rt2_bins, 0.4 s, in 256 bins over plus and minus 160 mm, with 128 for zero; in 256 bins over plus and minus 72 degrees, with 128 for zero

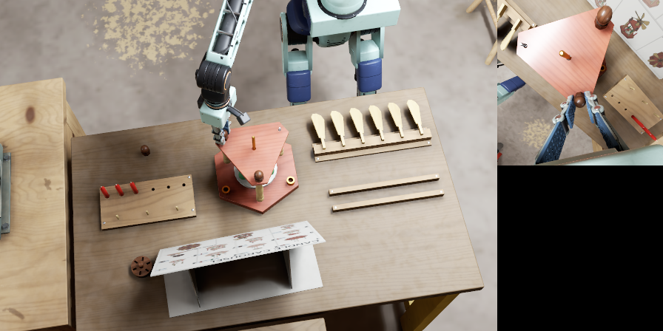R 437 -417 186, 0 -1 -100, 86 -51 0, 23. Base. Camera 1282 -407 1747, -43 3 -90, 15 99 -4

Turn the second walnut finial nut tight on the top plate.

0 128 128 128 129 128 47 255 128 128 128
